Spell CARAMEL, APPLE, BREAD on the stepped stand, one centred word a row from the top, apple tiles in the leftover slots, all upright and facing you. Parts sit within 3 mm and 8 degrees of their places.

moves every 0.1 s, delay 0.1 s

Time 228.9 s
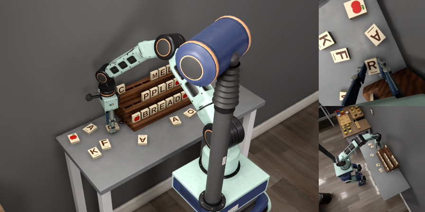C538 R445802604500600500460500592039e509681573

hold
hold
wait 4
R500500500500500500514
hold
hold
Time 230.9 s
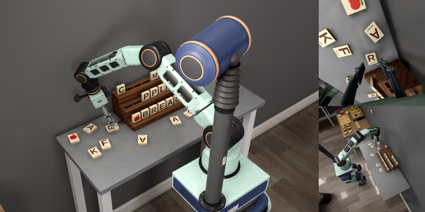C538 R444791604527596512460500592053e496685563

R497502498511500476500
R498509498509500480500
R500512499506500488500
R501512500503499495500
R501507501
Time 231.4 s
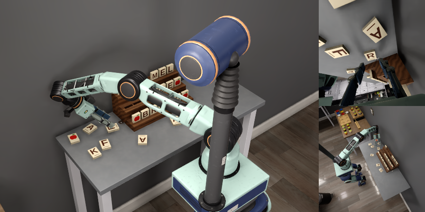C538 R443793603561575526460500592053e477710553

hold
R499500500500500500500
hold
hold
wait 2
R498506499
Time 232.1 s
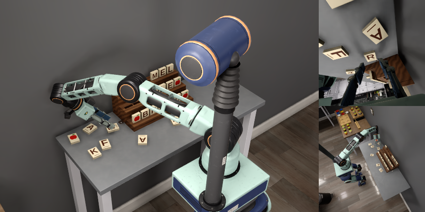C538 R443794603561574527460500592053e476712553

R497511499500501500500
R497514499
R499514500
R500511500
R500506500
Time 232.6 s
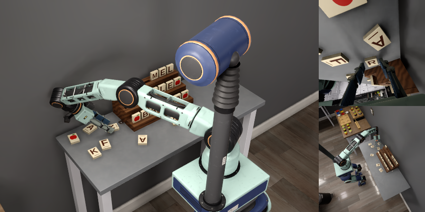C538 R442799603561574526461500592053e475718553

hold
R500501500
R500500500500500500477
hold
R500500500
hold
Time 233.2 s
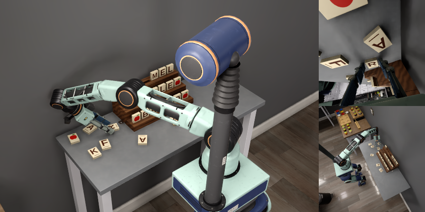C538 R442801603561574527461500592047e475719553

hold
hold
hold
hold
R500495500
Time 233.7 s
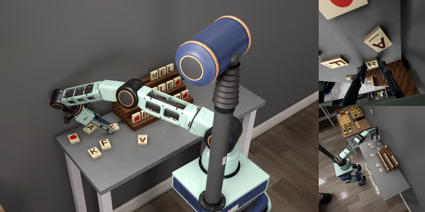C538 R442801603561574527461500592039e475719553

R500487500
R504477498502501502500
R509469497505503506500
R514463499510505512500
R518461501514508517500
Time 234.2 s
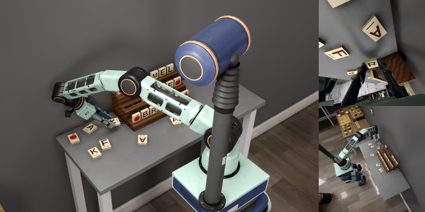C538 R444790602557576530463492593039e478706552

R522461504515511521500
R526461510515512523500
R530461515515513525500
R531463519514513526500
R530466524511513527500
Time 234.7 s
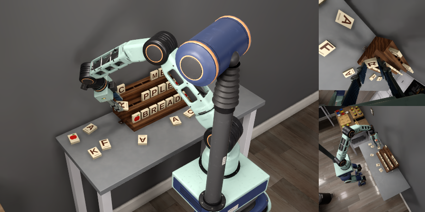C538 R458769608529585545495455589039e501666544

R530470529509514527500
R528475532508514528500
R526479535507514530500
R524485537505513532500
R521492538503513534500
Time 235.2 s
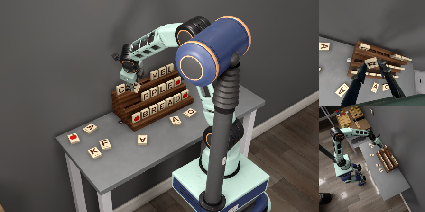C538 R473755625495583555544452576039e527648536

R515500534501513533500
R510507532499512533500
R505513528498510529500
R502518524497507525500
R498518517497505517500
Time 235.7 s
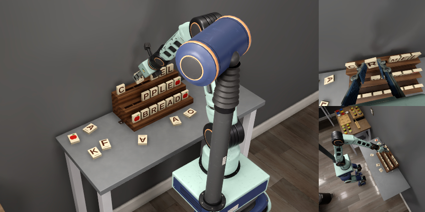C538 R480757642462571560578490562039e537648542

R497515509499502508500
R496510503500500502500
R498505501
hold
hold
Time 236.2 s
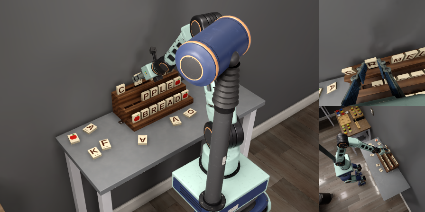C538 R479763645455567559580500560039e539652552

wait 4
R499502499500500501500
R499503499
R500504500
R500504500
R500505500
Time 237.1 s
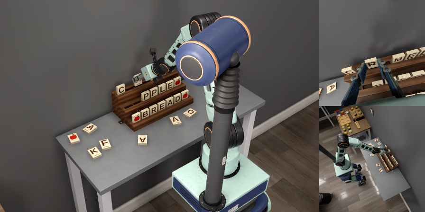C538 R479764645455567559580501560039e538652553

R500505499
R500505499
R500505499499500500500
R500506500
R500505500
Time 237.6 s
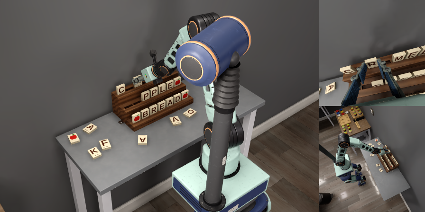C538 R479766645454566559580501560039e537653554

R500504500500500500500
R500504500
hold
hold
R500501500500500500514
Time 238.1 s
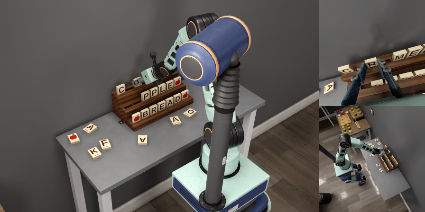C538 R478769645454566559580501560039e536654555

hold
hold
hold
hold
hold
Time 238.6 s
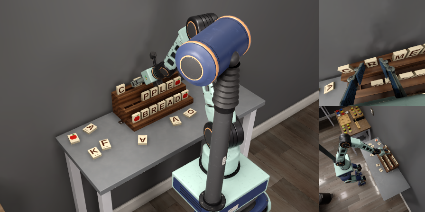C538 R478769645454566559580501560053e536654555

R502495497
R506490492499500499500
R512486486498503496500
R516485483495506492500
R518491481490510486500
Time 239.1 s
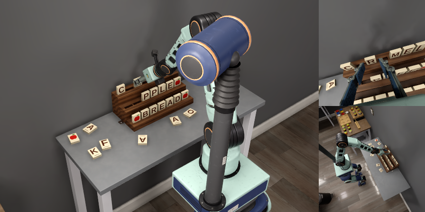C538 R482765641459570559581499558053e538651550

R521499483485514480500
R524508482480515478500
R529515482477515479500
R534522482475514481500
R534527482473512484500e491520537
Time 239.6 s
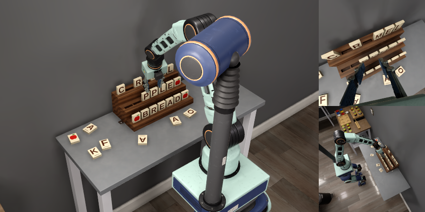C538 R496767631500593536591485539053e533649544

R534529483471509488500
R535532484470508491500
R531532487469507494500
R527531490468505497500
R520527495472503501500
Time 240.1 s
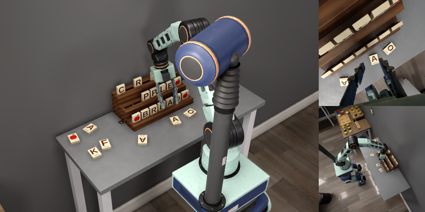C538 R513783623519596481594488533053e530664568

R515523497476502503500
R508518498485501502500
R502514499494500501500
R500508499
hold
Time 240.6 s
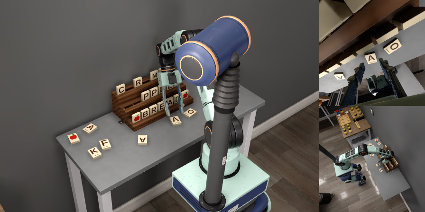C538 R518793622516587453594501533053e533684586

hold
hold
hold
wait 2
R499506500
R498511500499501499500
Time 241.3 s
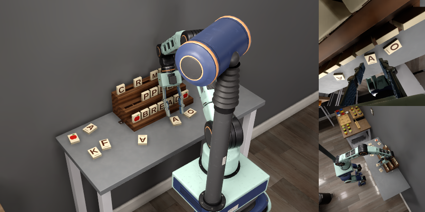C538 R518794622516587453594500533053e533684586

R499515500
R500515500
R500511500
R499506501
hold
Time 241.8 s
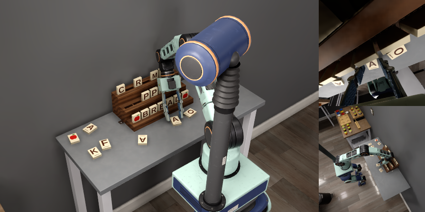C538 R518801622517586452595500532053e531689589

R500501500
R500500500501500500477
hold
hold
hold
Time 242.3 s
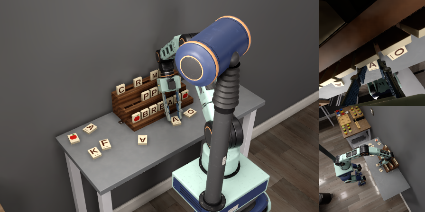C538 R518801622517587453595499532039e531689589

hold
hold
hold
hold
R500495500
R500488500
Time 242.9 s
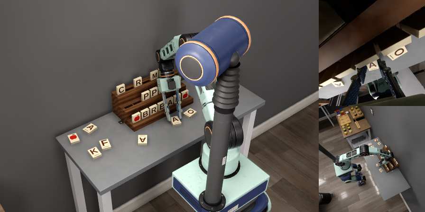C538 R518801622517587453595499532039e531689589

R498477501505500501500
R495469504511499501500
R490467507520498502500
R486469510527497503500
R483467513530495505500
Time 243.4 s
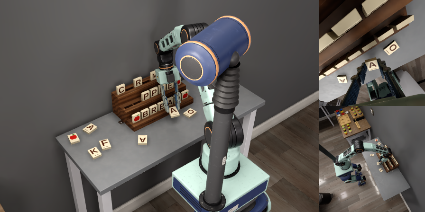C538 R516789624515594468594496533039e532674579

R481466516531494507500
R479467520529494509500
R477468523528493510500
R476470524528492512500
R476473524527491514500
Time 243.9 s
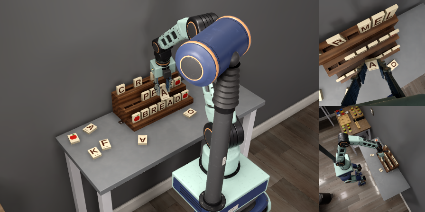C538 R504770634499596529591489540039e536653553

R478477523526490516500
R481482522525489517500
R486489518522490518500
R489495515520490518500e517505519
R492501512517490517500e512510527
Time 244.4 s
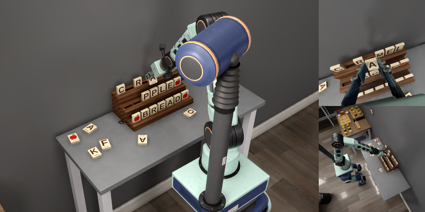C538 R494760645465568564585495552039e543648545

R493506508512492514500e508513530
R496509506507495508500
R498510505503498503500
R499507503
hold
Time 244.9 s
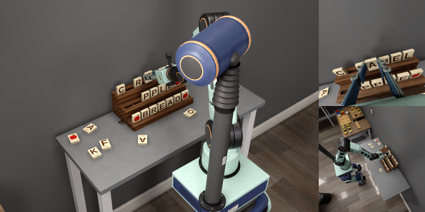C538 R491763649448550569580500560039e546653557

hold
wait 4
R500501500
R500502500499499501500
R500503499
R501504499
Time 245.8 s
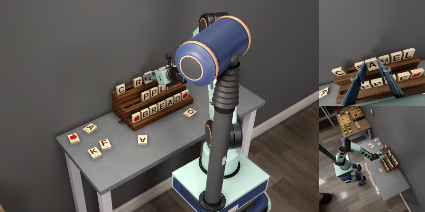C538 R491764649447550569580501561039e546654559

R500505499
R500505500
R500503501
R500501500
hold
hold
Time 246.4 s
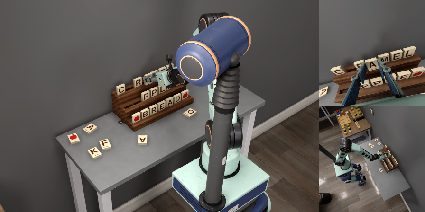C538 R491766649447550568579501561039e546655560

R500501500500500500514
hold
hold
hold
hold
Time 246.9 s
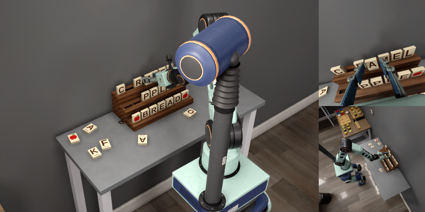C538 R491766649447550568579501561053e546655561

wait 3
R503497496
R506492492500500498500
R508486489501498491500
R508484488502496483500
R505485492502493472500
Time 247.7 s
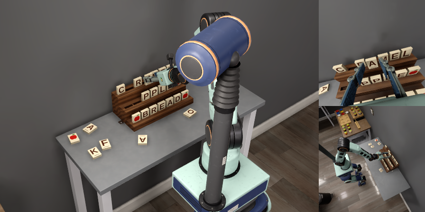C538 R493763646449553568579496562053e546652555

R500488498501489464473
R495489502497485461500
R494489505494482462500e493501499
R495490509491479465500e498507517
R492492510487475468500
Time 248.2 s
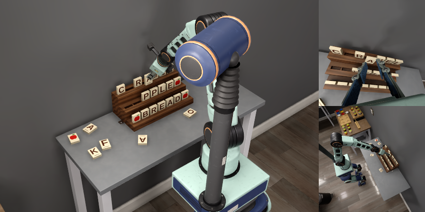C538 R493756644473575560552459575034e542647543

R492495511484472473500
R492497511482468478500
R494499511481466483500
R496501510481466487500
R497504508483469491500
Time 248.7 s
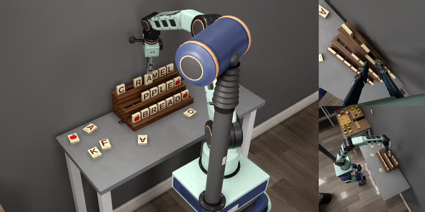C538 R489753650495597524478476594026e540659565

R498506505486474495500
R499507503491483498500
R500508501495491499500
R500505500498496500500
R500502500
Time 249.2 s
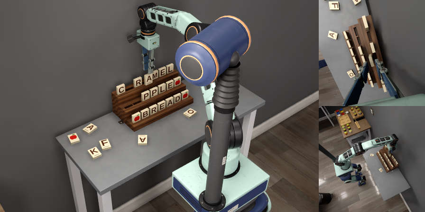C538 R488756653500600500440500580026e537675581

hold
hold
hold
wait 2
R500505500
R500511500501500499500
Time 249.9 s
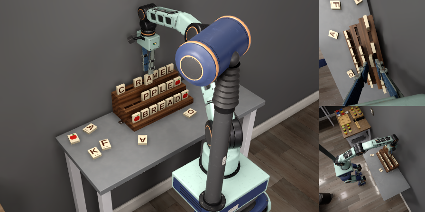C538 R488756653499600500439500579026e537675581

R500514500
R499513500
R500510500
R500506500
hold
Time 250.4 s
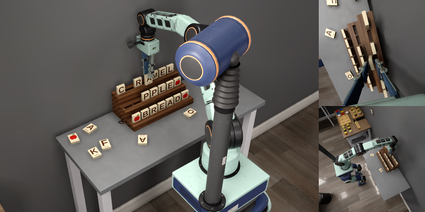C538 R488762653500600501439500579026e537676582

hold
R500500500500501500474
hold
R500500500
hold
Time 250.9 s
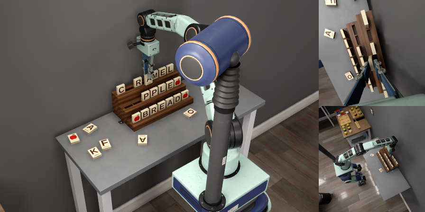C538 R488763653500600501440500580012e537676582

hold
hold
hold
hold
R499496501
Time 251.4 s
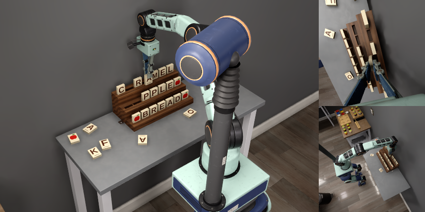C538 R488763653500600501440500580011e537676582

R498493503501500501500
R495492506502500502500
R494492508503500502500
R495496507503500502500
R498499504
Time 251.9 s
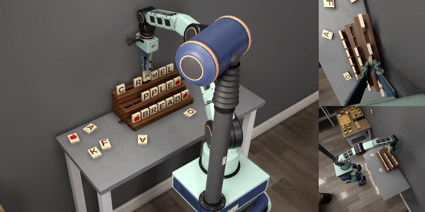C538 R486759655498600503440496580011e536676582

hold
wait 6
R500501500
R500502500501500500500
R500504500
R500504499
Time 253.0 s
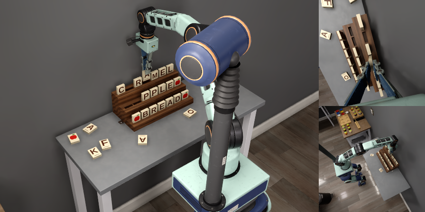C538 R486760656497600505440494580011e536676581

R500505500
R500505500
R500505500
R500505500
R500505500
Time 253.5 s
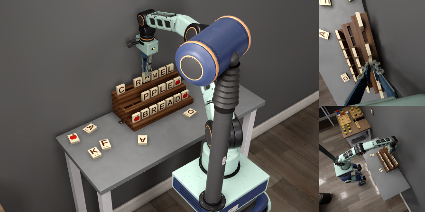C538 R486762656497600506440494580011e537676582

R500505499
R500505500
R500504500
R499505500
R499505500
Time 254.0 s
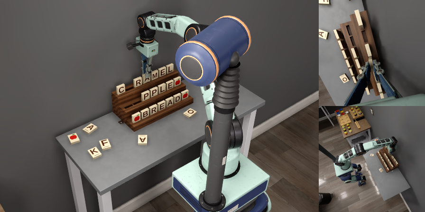C538 R486765656497600506440494580011e537677582

R500504500
hold
hold
R500501500500500500511
hold
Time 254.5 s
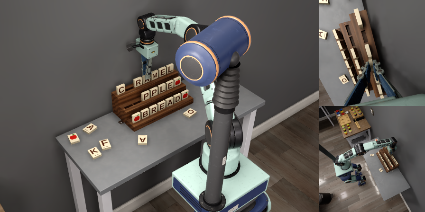C538 R485766656497600506440494580011e537677582

hold
hold
hold
hold
R500494500
R500487499500502500500
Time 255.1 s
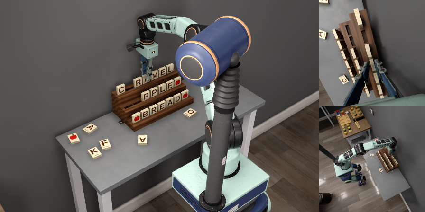C538 R485767656497600506440494580022e537677582

R499478493501507499500
R498474486501514499531
R493475478501525500500
R488483474502535500500
R482492471503538499500
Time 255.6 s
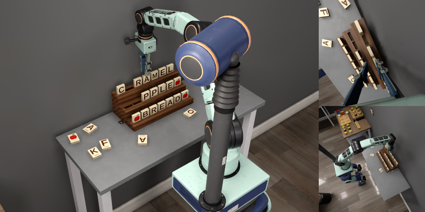C538 R485757652499600507453493588028e536669575

R478496470503538500500
R475501469503537501500
R473505469504536501500
R470509469504535501500
R467511469504535501500
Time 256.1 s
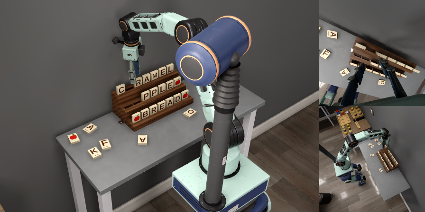C538 R472754634505599513528486595053e526662563

R466514470505534502500
R464518470506534503500
R463521470506534503500
R463523472506535503500
R463526475507535504500
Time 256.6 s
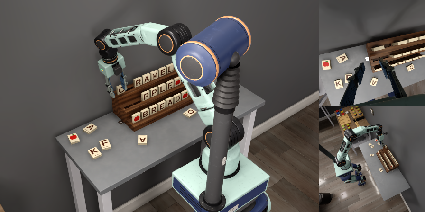C538 R453763618511598518580481557053e510665554

R463528477508536504500
R464528480509537505500
R465530482509538506500e466529489
R469530487510539507500e469531490
R474529492511538507500
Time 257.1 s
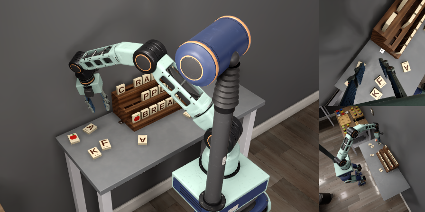C538 R433778605517596523598485490053e490678547

R477529496510534506500
R483526499508527505500
R490521502505517504500
R496514501503507502500
R499507500501501501500
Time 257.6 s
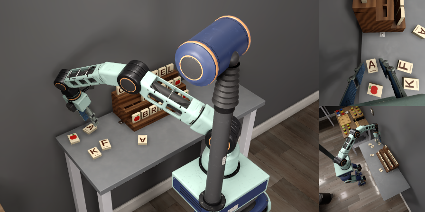C538 R423791603522594526580498440053e478695544

hold
hold
hold
hold
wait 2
R499505501
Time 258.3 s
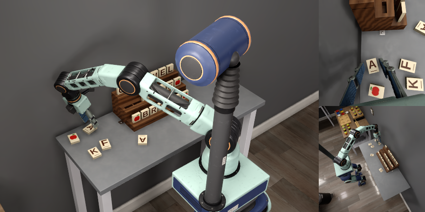C538 R422794604522594527578500438053e478696543

R498511501
R498514500499500500500
R499513500
R500510500
R500506500
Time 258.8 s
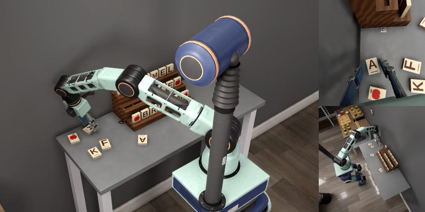C538 R422800604522594526578500438053e476700544

hold
R500500500
R500500500500500501477
hold
hold
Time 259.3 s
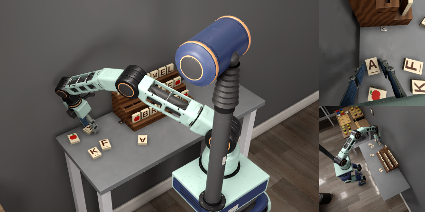C538 R422801604521594526578500438047e476700545

hold
hold
hold
hold
hold
R500496500
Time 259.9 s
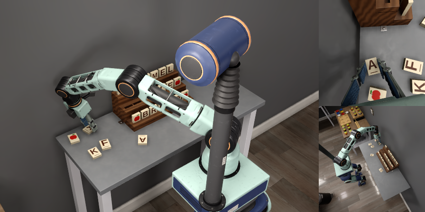C538 R421800604521594526578500438039e476700545

R501490499
R504482494
R509480488
R512494484
R513511484
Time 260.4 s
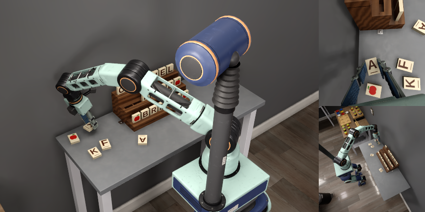C538 R424794600520594527578501438039e478693542

R507517490
R502512496
hold
R500502500
hold
